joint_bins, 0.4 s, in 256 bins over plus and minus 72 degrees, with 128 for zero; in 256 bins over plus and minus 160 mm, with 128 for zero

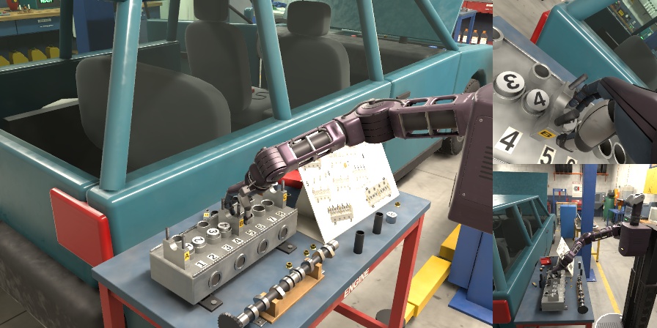R joints 74 6 -103 62 43 -60 83, 620 26 930, 1 -1 -100, 99 -12 1, 42, tips 13 12 105, 20 67 105, 5 67 106, -8 34 55, -18 32 48. Torso joints 777. Base. Camera -75 832 1559, 58 -70 -41, -76 -65 2

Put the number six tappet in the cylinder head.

135 133 129 141 132 120 130 133 128 128 128 128 128 128 128 127 128 128 128 128 128 128 129 128 128 128 128
